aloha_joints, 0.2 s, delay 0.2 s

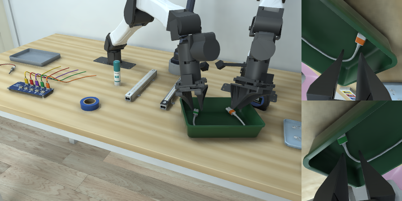R joints 57 53 46 60 92 51, 330 174 45, 23 28 -93, -13 96 26, 24. L joints -3 -26 142 44 91 49, 270 281 49, 35 3 -94, -75 61 -26, 27. Camera 996 327 454, -78 -36 -51, -44 90 3
[-0.059, -0.460, 2.484, 0.760, 1.584, 0.856, 0.36, 1.003, 0.930, 0.798, 1.048, 1.611, 0.894, 0.32]

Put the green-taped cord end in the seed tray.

[-0.118, -0.579, 2.344, 0.971, 1.572, 0.822, 0.61, 0.991, 0.833, 0.784, 1.160, 1.613, 0.890, 0.62]
